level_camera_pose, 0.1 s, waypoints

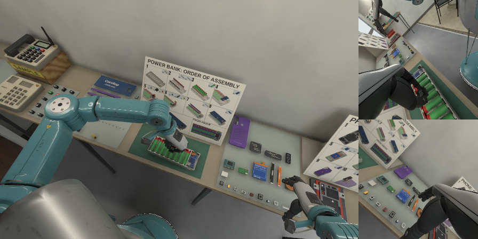R 381 613 76, 0 100 0, 33 0 94, 96, tips 15 -12 123, 21 106 124, 4 106 125. L 6 683 273, -21 97 9, -92 -23 32, 9, tips 15 -30 124, 16 -62 126, 7 -45 65. Base. Camera 1620, 4 86 52, 100 -5 0
R595653269500600500533500594096t500500500i500500500m500500500 L502671318479597509408477532009t500500500i500500500m500500500 B500500500

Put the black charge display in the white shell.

L515674313475596512409473533000t500493498i501508498
